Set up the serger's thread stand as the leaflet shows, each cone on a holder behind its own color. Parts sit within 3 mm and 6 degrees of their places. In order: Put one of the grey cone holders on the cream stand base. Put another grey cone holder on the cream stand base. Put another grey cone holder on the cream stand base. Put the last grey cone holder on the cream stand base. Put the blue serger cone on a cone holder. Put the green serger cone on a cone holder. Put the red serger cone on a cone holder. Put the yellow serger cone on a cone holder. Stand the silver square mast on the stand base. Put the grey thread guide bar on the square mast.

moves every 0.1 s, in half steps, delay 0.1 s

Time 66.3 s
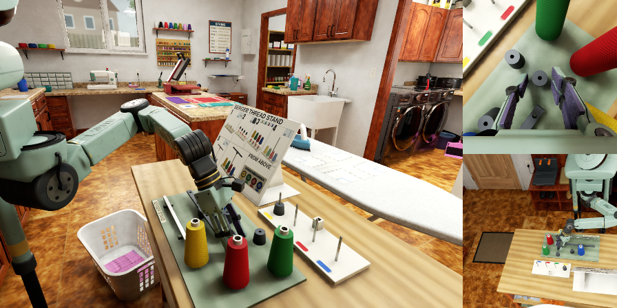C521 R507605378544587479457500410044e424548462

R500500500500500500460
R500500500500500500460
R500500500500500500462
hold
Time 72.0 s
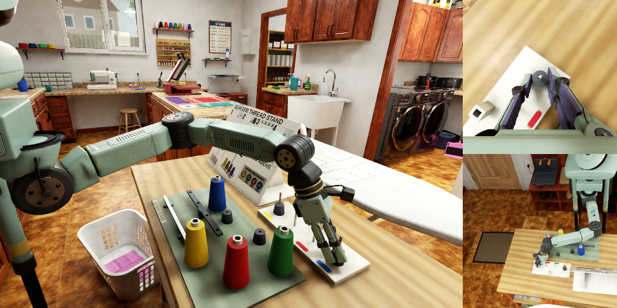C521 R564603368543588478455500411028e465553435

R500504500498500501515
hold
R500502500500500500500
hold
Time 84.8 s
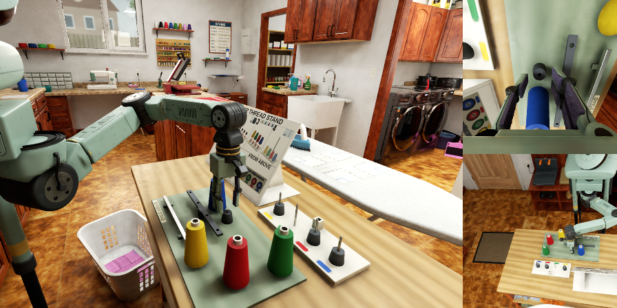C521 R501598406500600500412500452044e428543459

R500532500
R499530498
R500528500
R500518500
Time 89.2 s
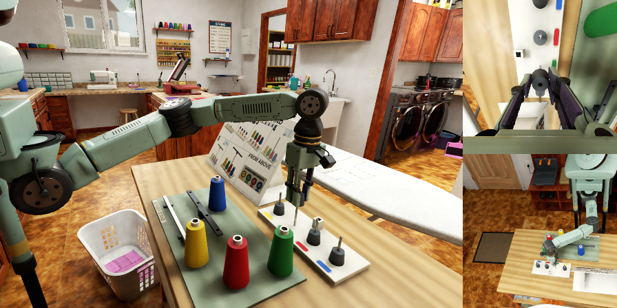C521 R549587399500600500411500454030e465542429

R500510500
R500510500
R500508500
hold
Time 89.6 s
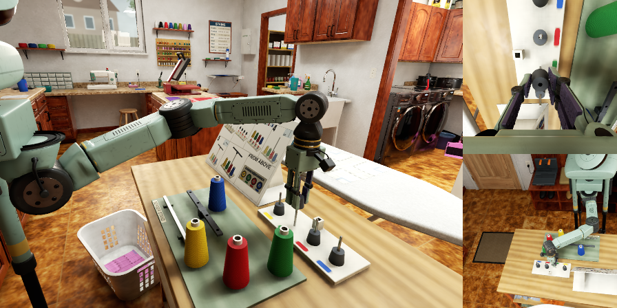C521 R549588399500600500411500454030e465543429

hold
hold
R500516500
R500532500
R500544500
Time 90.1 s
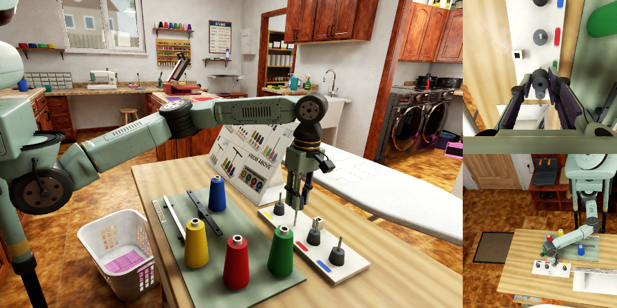C521 R549591399500600500411500454030e465544430

R500548500
R500546500
R500540500
R500528500
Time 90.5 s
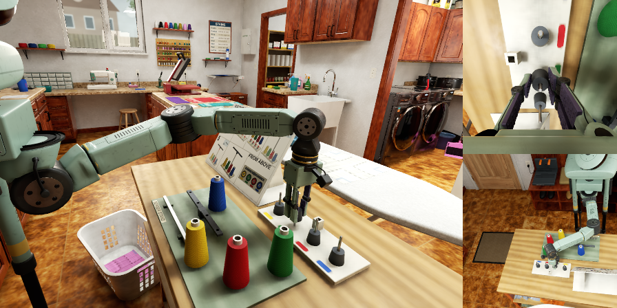C521 R549600399500600500411500454030e466548432

R500520500
R500512500
R500506500
R500504500
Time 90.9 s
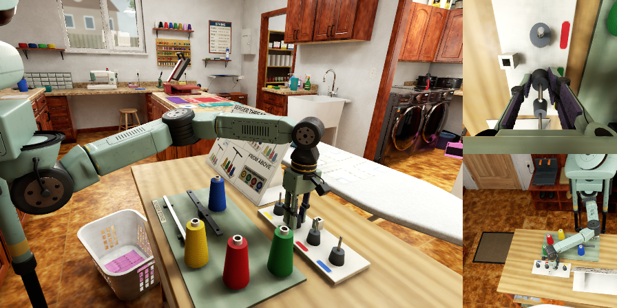C521 R549604399500600500411500454030e466550433

hold
R500500500
hold
R500498500500500500514
hold
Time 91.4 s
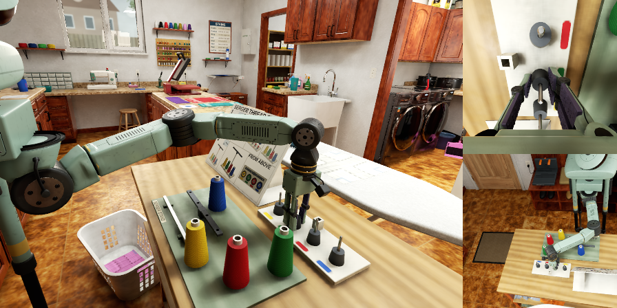C521 R549604399500600500411500454030e465550433

R500500500
hold
hold
hold
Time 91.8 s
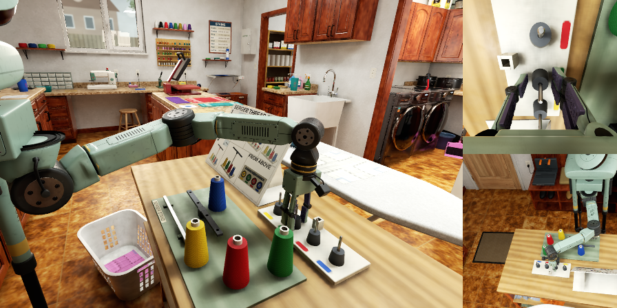C521 R549604399500600500411500454044e465550433

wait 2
R500480500
R498460501
R492446503497500500500
R482446506493500498500
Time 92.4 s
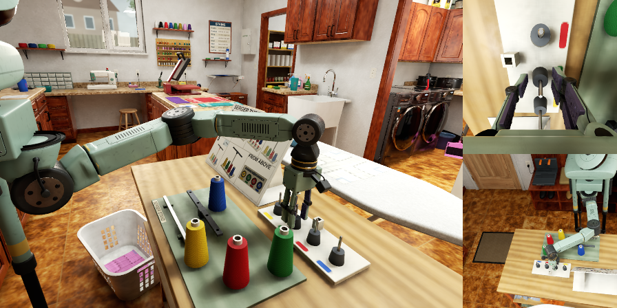C521 R549599399500600500411500454044e465547432

R461440518488500494500
R438434528484498492518
R421438536481498489500
R417448537480498490500
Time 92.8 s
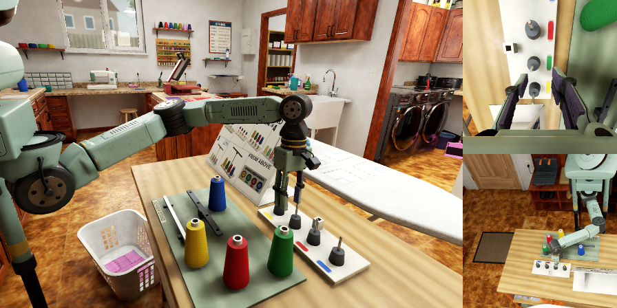C521 R539586403505600492411500454048e452543444

R411458539478500492500
R410464540479500493500
R406470543478498492500
R408476541478498492500
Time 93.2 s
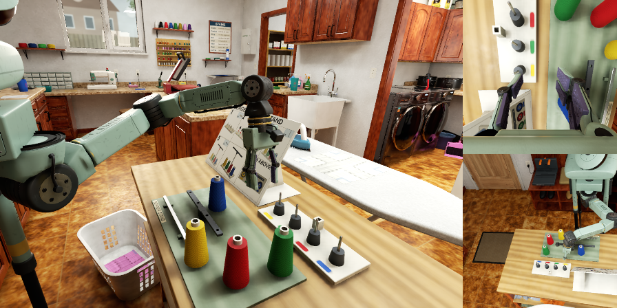C521 R521578411513597478412501453062e430545459

R404482542478498492500
R404488542478500492500
R410498540477500490500
R421504536478500492500
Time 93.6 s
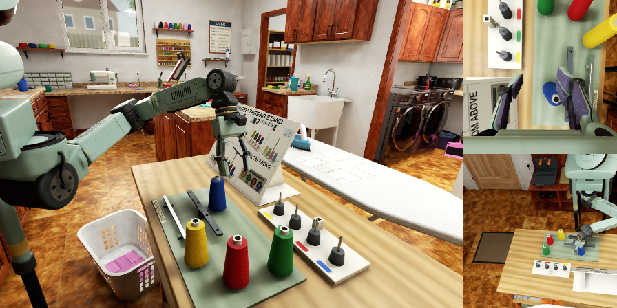C521 R502574419520591465412501452062e407554468

R447508523484500495500
R475506510490500497500
hold
R498502501
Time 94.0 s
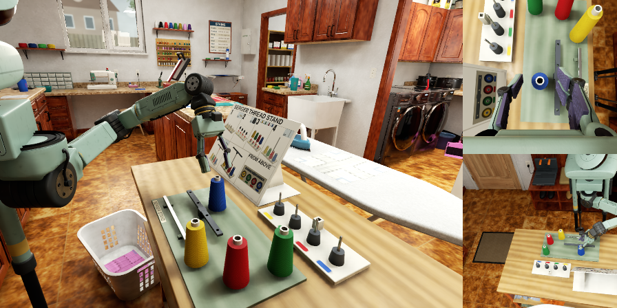C521 R492575423525586456413500451062e398561469

hold
hold
R502514499
R502530499
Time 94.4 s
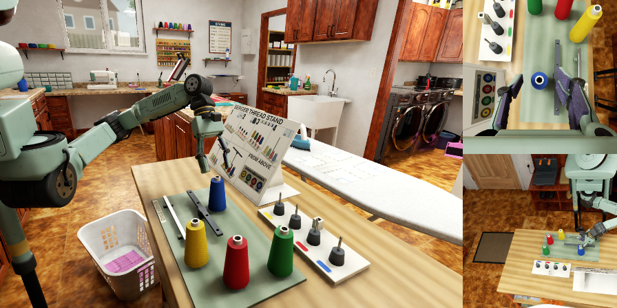C521 R492576423524586456413500452062e398561469

R500544500
R500548500
R501546502
R500542500
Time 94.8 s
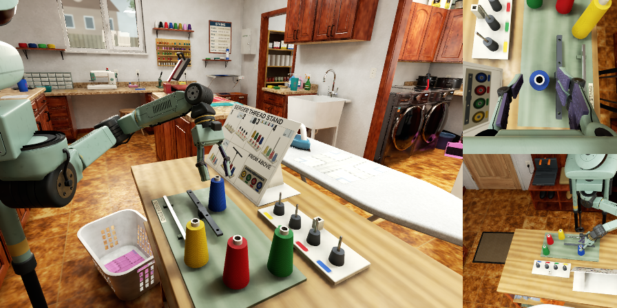C521 R492585423524586456412500452062e396567470

R500530500
R500518500
hold
hold
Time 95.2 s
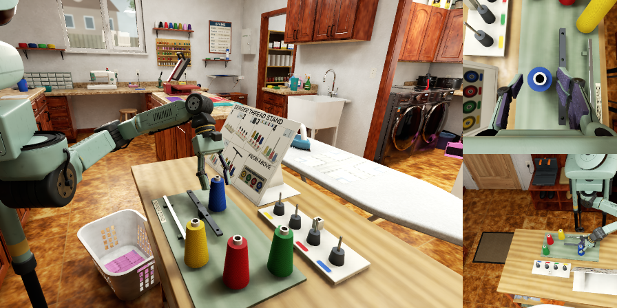C521 R492590423524586456412500452062e396569470

hold
R500500500500500500460
R500500500500500500460
R500500500500500500460
R500500500500500500460
